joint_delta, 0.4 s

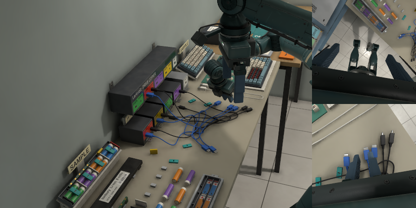R joints 68 80 -80 102 73 -107 160, 321 -507 56, -37 -34 -87, -67 74 0, 20. L joints 148 10 -126 59 -32 106 -142, 455 102 466, 0 0 -100, 0 -100 0, 110. Torso joints 327. Base. Camera 650 893 915, -1 -85 -52, -100 6 -7

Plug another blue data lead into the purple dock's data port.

R498502501507504499510500 B500500500
